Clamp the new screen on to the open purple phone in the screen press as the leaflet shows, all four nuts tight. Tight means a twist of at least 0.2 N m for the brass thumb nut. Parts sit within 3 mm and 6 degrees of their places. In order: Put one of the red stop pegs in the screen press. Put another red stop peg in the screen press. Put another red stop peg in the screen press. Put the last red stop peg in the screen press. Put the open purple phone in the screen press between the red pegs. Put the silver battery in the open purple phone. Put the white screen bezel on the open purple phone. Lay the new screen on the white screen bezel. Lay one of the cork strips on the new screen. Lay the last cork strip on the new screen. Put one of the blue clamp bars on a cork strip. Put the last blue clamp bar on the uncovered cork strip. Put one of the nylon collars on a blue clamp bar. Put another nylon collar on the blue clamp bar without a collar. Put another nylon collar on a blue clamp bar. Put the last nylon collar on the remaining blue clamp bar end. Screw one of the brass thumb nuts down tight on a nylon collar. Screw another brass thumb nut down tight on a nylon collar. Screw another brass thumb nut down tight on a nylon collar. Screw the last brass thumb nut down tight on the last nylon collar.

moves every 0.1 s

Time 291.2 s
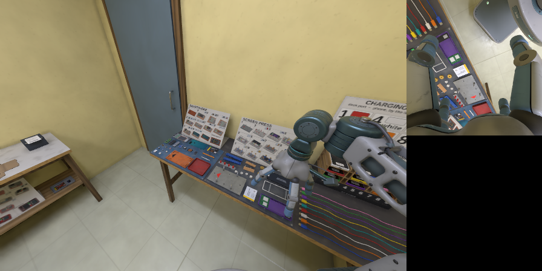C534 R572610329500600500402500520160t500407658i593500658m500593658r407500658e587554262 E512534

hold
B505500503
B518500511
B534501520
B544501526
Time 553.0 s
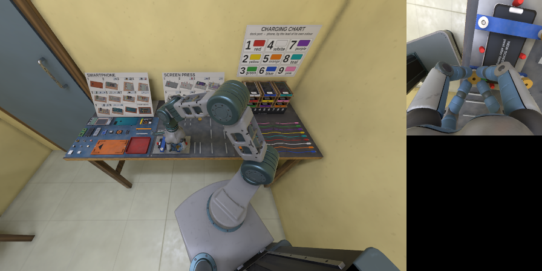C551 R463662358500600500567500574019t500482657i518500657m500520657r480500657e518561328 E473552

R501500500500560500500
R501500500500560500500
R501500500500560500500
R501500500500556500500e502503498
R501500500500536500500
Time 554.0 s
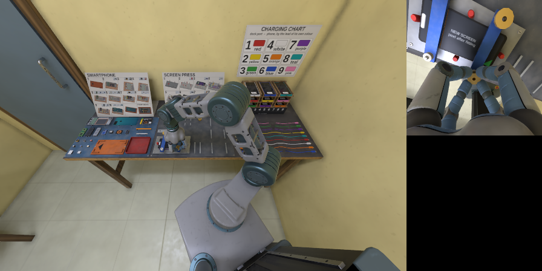C552 R464662358500600500593500464019t500482657i518500657m500520657r480500657e518561327 E473552

R500500500500496500500t500503499i495500498m500496498r504500498
R500500500500490500500t500499500i501500500m500501500r499500500
R500500500500481500500t500497500i503500500m500503500r497500500
R501500499500464500500t500495500i505500500m500505500r495500500
R501500499500448500500t500494500i507500500m500506500r494500500
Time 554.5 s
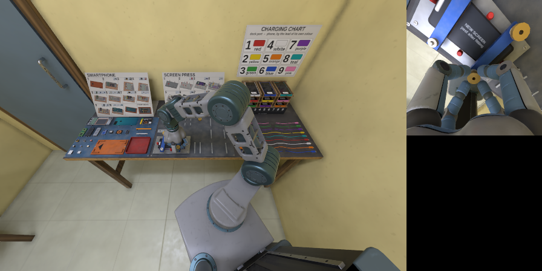C552 R464662358500600500600500494026t500478657i521500657m500523657r477500657e518561327 E473552

R500500500500441500500t500494500i506500500m500503500r496500500
R500500500500439500500t500497500i503500500r499500500e500500500
R500500500500439500500
R501500500500439500500
R500500500500440500500
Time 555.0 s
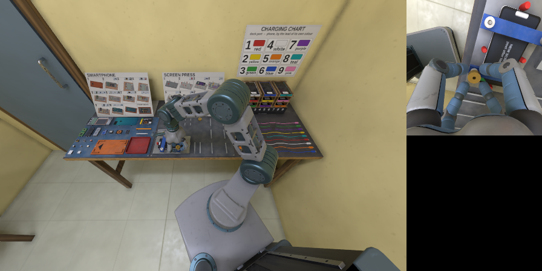C552 R464662358500600500540500592034t500473657i526500657m500526657r473500657e518560328 E473552

R500500500500440500500
R500500500500439500500e500500500
R500500500500439500500
R500500500500439500500
R500500500500439500500
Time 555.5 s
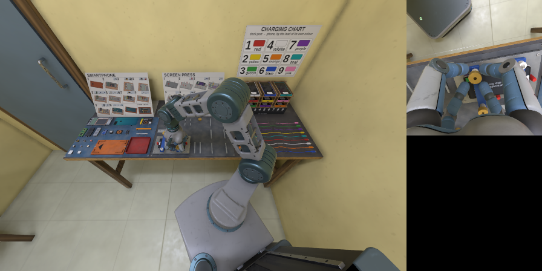C551 R464662358500600500444500583034t500473657i526500657m500526657r474500657e518559328 E473552

R499500500500439500500e499502500
R500500500500440499500
R500500500500440500500
R500500500500439500500
R500499500500439500500
